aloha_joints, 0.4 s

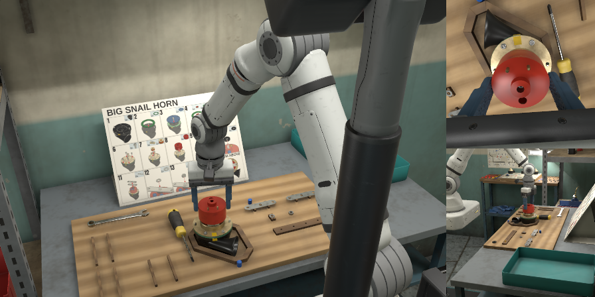R joints -15 27 114 0 40 30, 517 124 988, -1 0 -100, 26 96 -1, 72. Torso joints 565. Base. Camera -400 420 1704, 82 -29 -50, -34 -94 -1
[-0.264, 0.470, 1.991, 0.002, 0.696, 0.528, 0.66, 0.565, 0.000, 0.000, 0.000]

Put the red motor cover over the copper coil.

[-0.264, 0.514, 2.002, 0.003, 0.640, 0.528, 0.61, 0.565, 0.000, 0.000, 0.000]
